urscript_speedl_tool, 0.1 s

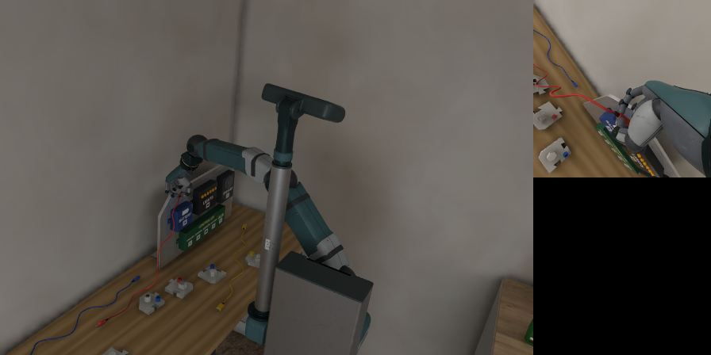R -219 862 1607, 26 96 10, -92 21 34, 0, tips 17 35 106, 23 55 108, 6 45 61. Base. Camera 2020, 5 42 91, 99 -11 0

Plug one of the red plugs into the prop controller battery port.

speedl(in_tool([0.000, 0.000, 0.000, 0.00, 0.00, 0.00]), a=5)
rq_move(255)
set_thumb([0.000, 0.000, 0.000])
set_index([0.000, 0.000, 0.000])
set_middle([0.000, 0.000, 0.000])
set_base([0.014, 0.000, 0.00])
